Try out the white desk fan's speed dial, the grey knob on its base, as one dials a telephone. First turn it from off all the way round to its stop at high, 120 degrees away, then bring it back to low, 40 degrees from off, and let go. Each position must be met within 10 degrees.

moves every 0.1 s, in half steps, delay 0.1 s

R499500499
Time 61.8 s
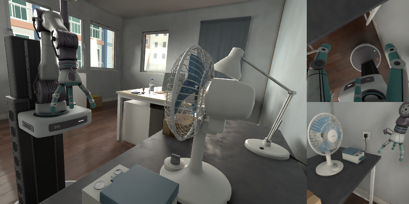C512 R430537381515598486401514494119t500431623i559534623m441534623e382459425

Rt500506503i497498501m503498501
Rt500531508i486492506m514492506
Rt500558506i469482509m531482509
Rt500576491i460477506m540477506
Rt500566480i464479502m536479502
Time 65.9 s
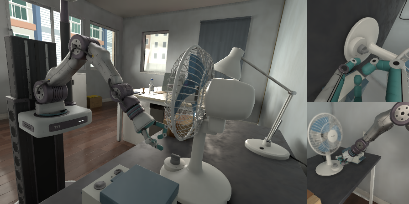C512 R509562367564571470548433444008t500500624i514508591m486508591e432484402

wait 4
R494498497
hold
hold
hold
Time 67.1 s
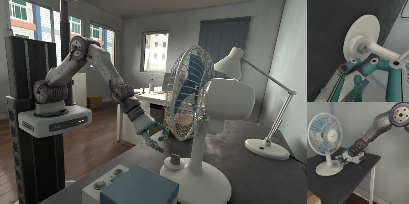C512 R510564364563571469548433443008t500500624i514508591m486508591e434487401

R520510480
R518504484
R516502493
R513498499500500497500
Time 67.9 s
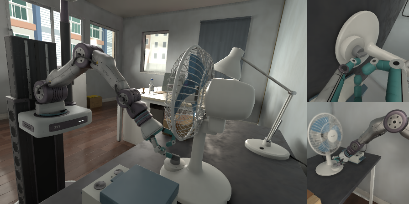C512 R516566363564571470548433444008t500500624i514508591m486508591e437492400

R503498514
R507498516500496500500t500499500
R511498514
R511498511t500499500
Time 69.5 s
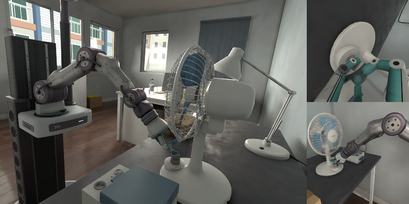C512 R521566366565571472549433445008t500499624i514508591m486508591e439494401

hold
R491500497500500500500t500502498
R483500497
R477498494500502500500
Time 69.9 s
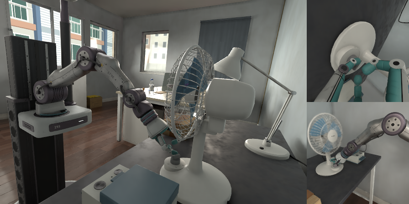C512 R521566366565571472549433445008t500501623i514508591m486508591e439494401

R476498490500504500500t500499500
R477498486t500499501
R483498486500504500500
R491498486
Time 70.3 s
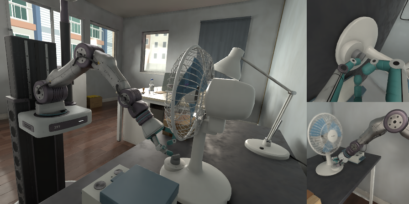C512 R516566364564571470548433444008t500500623i514508591m486508591e437491400

R497500486500502500500
R500500486500502500500
R503500483
R504500482500502500500
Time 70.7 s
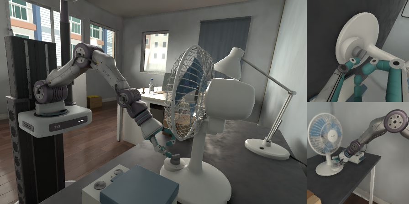C512 R516566362564571469547433443009t500498624i514508591m486508591e437492399

R507500482t500503499
R507500487
R507500490t500503498
R507500493t500503498
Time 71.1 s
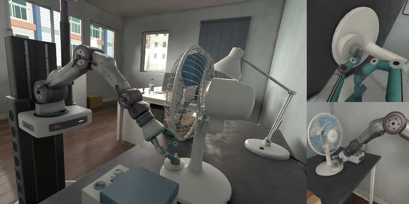C512 R518566359563571469547433443008t500500623i514508591m486508591e438494398

R504498496t500501499
R504496496
R506498497
hold
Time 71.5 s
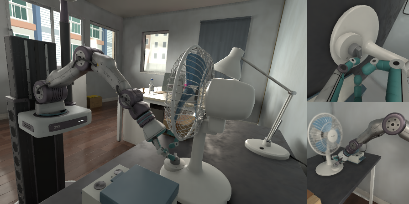C512 R518566359563571469547433443009t500498624i514508591m486508591e438494398

Rt500503499
hold
Rt500504499
hold
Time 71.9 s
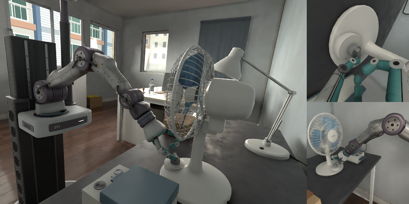C512 R518566359563571469547433443008t500500624i514508591m486508591e438495398

hold
hold
hold
Rt500500499
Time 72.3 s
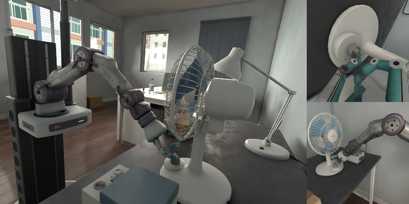C512 R519566359563571469547433443009t500502623i514508591m486508591e438495398

hold
Rt500499500
hold
Rt500498501
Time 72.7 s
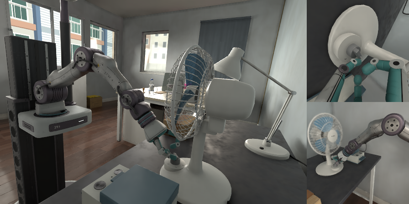C512 R519566359563571469547433443009t500502622i514508591m486508591e438495398

hold
Rt500498501
Rt500498501
Rt500497501
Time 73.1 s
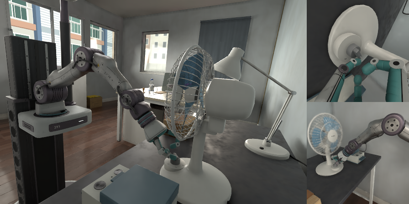C512 R519566359563571469547433443009t500501622i514508591m486508591e438495398

R500498500
hold
Rt500498502
R499500501
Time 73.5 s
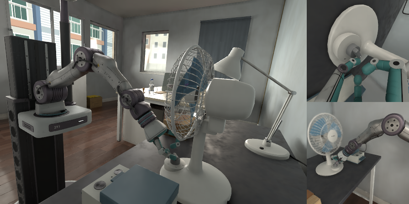C512 R519566359563571469547433443008t500500623i514508591m486508591e438495398

hold
hold
hold
hold
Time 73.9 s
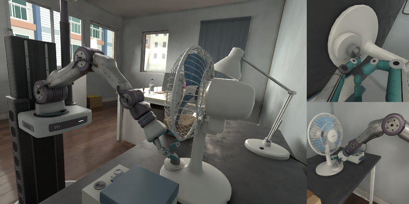C512 R519566359563571469547433443008t500501623i514508591m486508591e438495398

Rt500497501
hold
hold
hold
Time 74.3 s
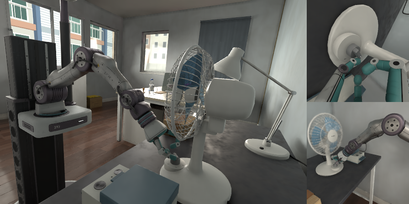C512 R519566359563571469547433443008t500500623i514508591m486508591e438495398

hold
hold
hold
R490498501t500497502
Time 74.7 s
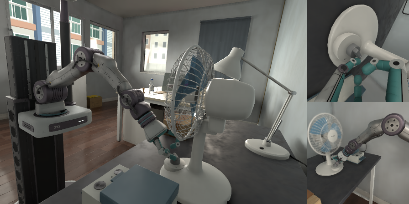C512 R519566359563571469547433443008t500500623i514508591m486508591e438495398

R482498502500502500500
R477496503t500499501
R475494506t500502499
R463492512
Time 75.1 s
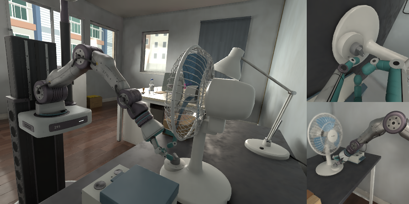C512 R515565360563571468547433443009t500498625i514508591m486508591e436492399

R453486519
R445482527
R442480533
R442478536500498500500
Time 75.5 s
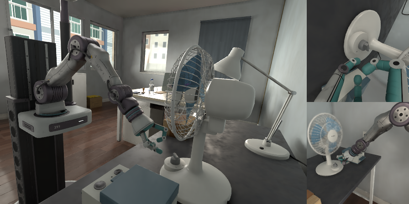C512 R505562365564570468546432443008t500500624i514508591m486508591e430483402

R445478539
R452480534500498500500
R461484529501498501500
R473488519
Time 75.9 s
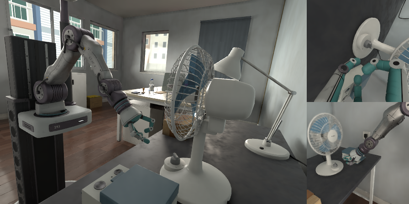C512 R495558372564570469547432443008t500500624i514508591m486508591e423475406

R485492510
R493496504
hold
hold
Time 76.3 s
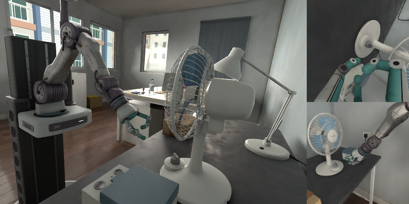C512 R493557374564571470548433443008t500500624i514508591m486508591e422474407

hold
hold
hold
hold
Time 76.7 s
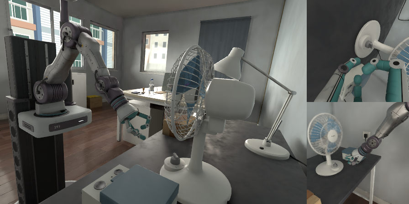C512 R493557374564571470548433443008t500500624i514508591m486508591e422474407

hold
hold
hold
hold
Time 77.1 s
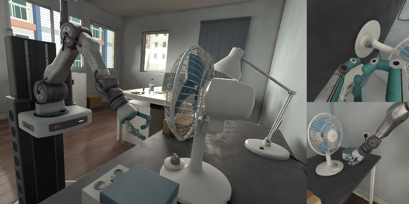C512 R493557374564571470548433443008t500500624i514508591m486508591e422474407

hold
hold
Rt500490503i503501509m497501509
Rt500469507i515508526m485508526
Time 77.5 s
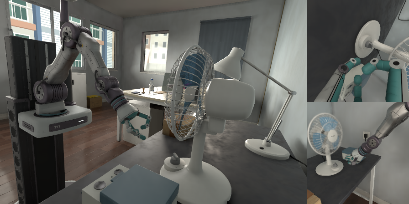C512 R493557374564571470548433443010t500498624i514508593m486508593e422474407

Rt500450504i534519531m466519531
Rt500446498i541523522m459523522
Ri530517508m470517508
Rt500478494i518510500m482510500
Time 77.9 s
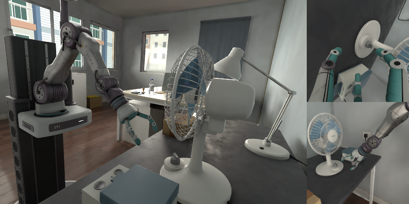C512 R493557374564571470548433443107t500441627i552530624m448530624e422474407

hold
hold
hold
hold
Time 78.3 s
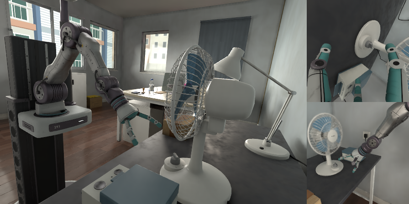C512 R493557374564571470548433443119t500432624i560535623m440535623e422474407

hold
hold
hold
hold
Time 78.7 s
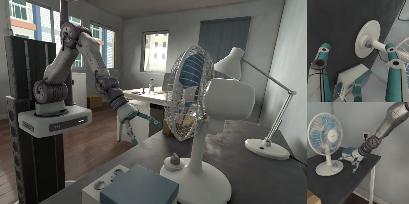C512 R493557374564571470548433443119t500431624i560535623m440535623e422474407

hold
hold
hold
hold
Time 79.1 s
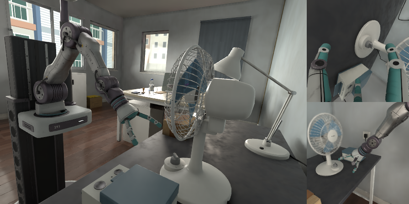C512 R493557374564571470548433443119t500431624i560535623m440535623e422474407

hold
hold
hold
hold
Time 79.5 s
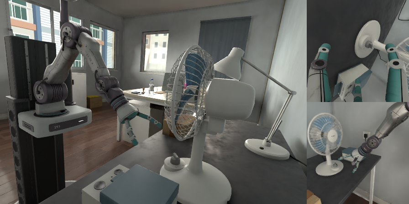C512 R493557374564571470548433443119t500431624i560535623m440535623e422474407

hold
hold
hold
hold
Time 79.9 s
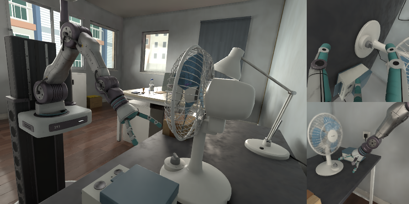C512 R493557374564571470548433443119t500431624i560535623m440535623e422474407

hold
hold
hold
hold
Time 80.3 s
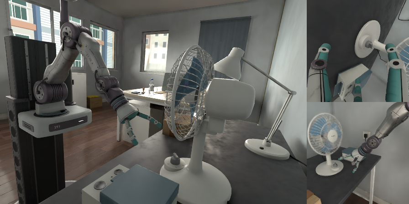C512 R493557374564571470548433443119t500431624i560535623m440535623e422474407

hold
hold
hold
hold
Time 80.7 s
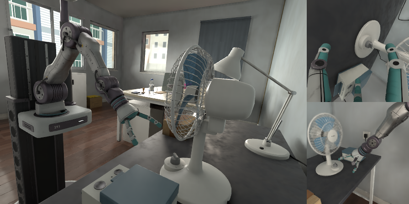C512 R493557374564571470548433443119t500431624i560535623m440535623e422474407

hold
hold
hold
hold
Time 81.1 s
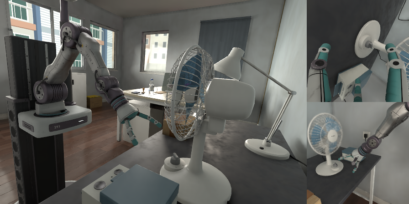C512 R493557374564571470548433443119t500431624i560535623m440535623e422474407

hold
hold
hold
hold
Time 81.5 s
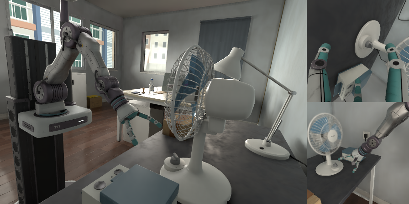C512 R493557374564571470548433443119t500431624i560535623m440535623e422474407

hold
hold
hold
hold
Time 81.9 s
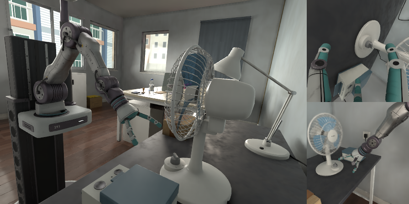C512 R493557374564571470548433443119t500431624i560535623m440535623e422474407

hold
hold
hold
hold
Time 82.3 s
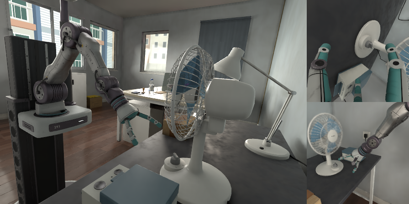C512 R493557374564571470548433443119t500431624i560535623m440535623e422474407

hold
hold
hold
hold
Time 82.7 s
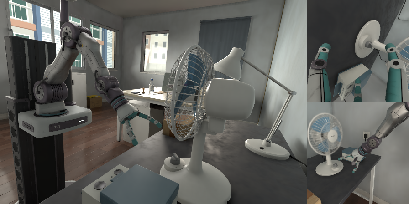C512 R493557374564571470548433443119t500431624i560535623m440535623e422474407

hold
hold
hold
hold
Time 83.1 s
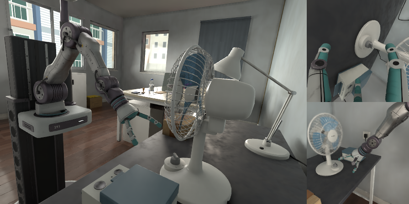C512 R493557374564571470548433443119t500431624i560535623m440535623e422474407

hold
hold
hold
hold
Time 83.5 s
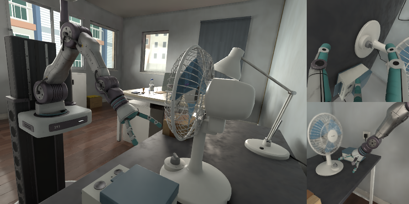C512 R493557374564571470548433443119t500431624i560535623m440535623e422474407

hold
hold
hold
hold
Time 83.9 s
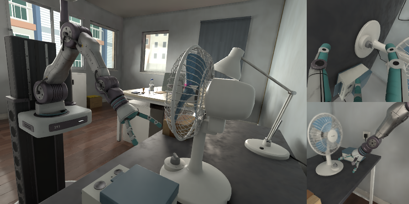C512 R493557374564571470548433443119t500431624i560535623m440535623e422474407

hold
hold
hold
hold
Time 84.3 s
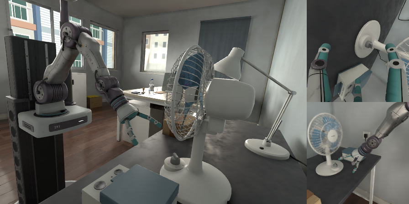C512 R493557374564571470548433443119t500431624i560535623m440535623e422474407

hold
hold
hold
hold
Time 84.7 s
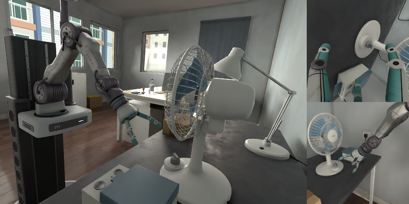C512 R493557374564571470548433443119t500431624i560535623m440535623e422474407

hold
hold
hold
hold
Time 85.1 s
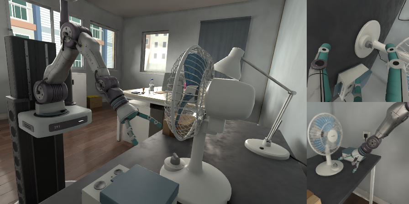C512 R493557374564571470548433443119t500431624i560535623m440535623e422474407

hold
hold
hold
hold
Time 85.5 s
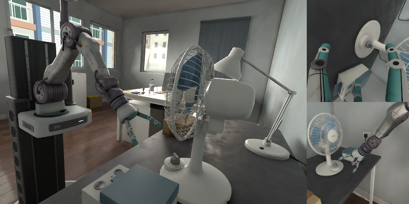C512 R493557374564571470548433443119t500431624i560535623m440535623e422474407

hold
hold
hold
hold
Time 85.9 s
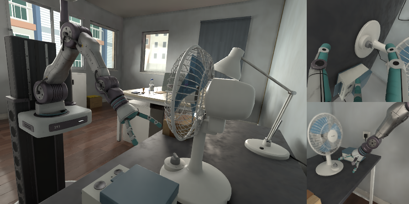C512 R493557374564571470548433443119t500431624i560535623m440535623e422474407

hold
hold
hold
hold
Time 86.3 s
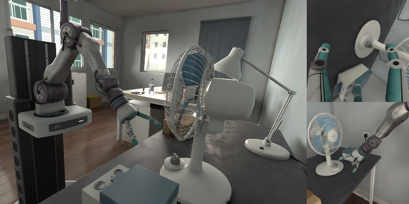C512 R493557374564571470548433443119t500431624i560535623m440535623e422474407

hold
hold
hold
hold
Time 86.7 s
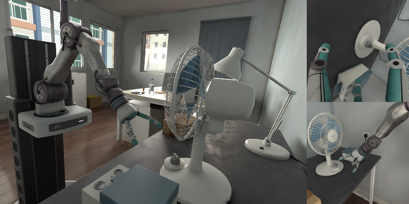C512 R493557374564571470548433443119t500431624i560535623m440535623e422474407

hold
hold
hold
hold
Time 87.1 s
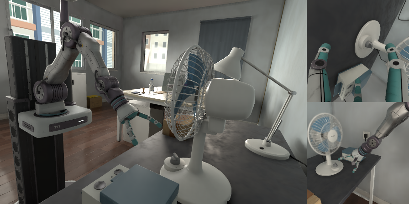C512 R493557374564571470548433443119t500431624i560535623m440535623e422474407

hold
hold
hold
hold
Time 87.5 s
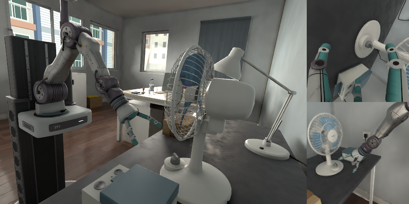C512 R493557374564571470548433443119t500431624i560535623m440535623e422474407

hold
hold
hold
hold
